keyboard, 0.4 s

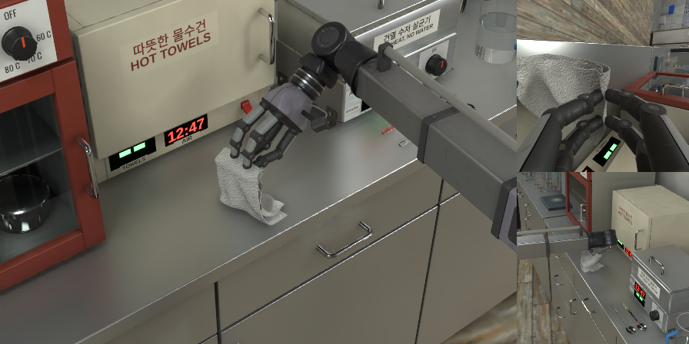R -29 942 1156, -64 60 -48, -48 -80 -36, 0, tips 18 -6 147, 18 9 148, -18 9 148, -18 -7 148. Camera 1908, -1 64 76, 100 1 0

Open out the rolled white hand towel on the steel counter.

> a50 f38 s37 i7 l10
